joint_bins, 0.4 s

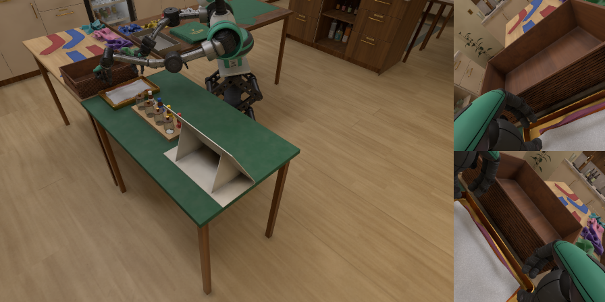R joints 96 3 -94 77 54 -95 105, 559 56 911, -1 0 -100, 86 -52 -1, 24, tips 15 27 125, 24 66 125, 6 66 125, -10 40 66, -21 39 59. L joints 75 5 -6 38 33 -77 -44, 722 173 916, 1 0 -100, -73 68 0, 23, tips 16 -28 124, 24 -66 126, 6 -66 126, -10 -40 66, -22 -39 59. Torso joints 231. Base. Camera 215 1719 1792, -9 -72 -69, -99 11 2

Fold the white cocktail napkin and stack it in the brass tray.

130 129 130 132 129 126 126 63 128 128 128 128 128 128 128 128 128 128 128 128 128 128 128 125 130 128 138 128 121 132 61 128 128 128 128 128 128 128 128 128 128 128 128 128 128 128 128 128 128 128
